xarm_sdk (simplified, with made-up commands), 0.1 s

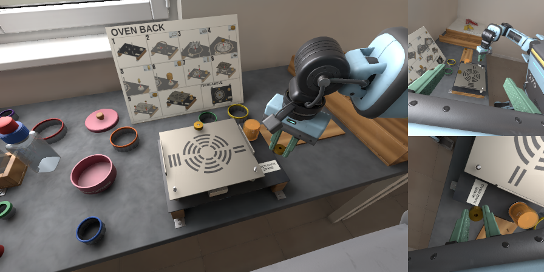R 428 -266 919, 0 0 -100, 80 60 0, 24. L 499 209 1219, 0 -95 -33, -100 0 0, 110. Base. Head -14 49. Camera 198 -19 1286, 64 -16 -75, -25 -97 0
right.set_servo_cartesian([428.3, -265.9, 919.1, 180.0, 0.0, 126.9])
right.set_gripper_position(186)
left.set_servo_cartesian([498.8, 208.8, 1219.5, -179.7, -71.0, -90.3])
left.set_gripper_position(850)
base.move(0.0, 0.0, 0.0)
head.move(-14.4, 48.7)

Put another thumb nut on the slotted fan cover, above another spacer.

right.set_servo_cartesian([416.1, -236.9, 926.1, 180.0, 0.0, 135.4])
right.set_gripper_position(0)
left.set_servo_cartesian([498.7, 208.7, 1219.6, -179.6, -71.0, -90.4])
base.move(0.0, 0.1, 0.0)
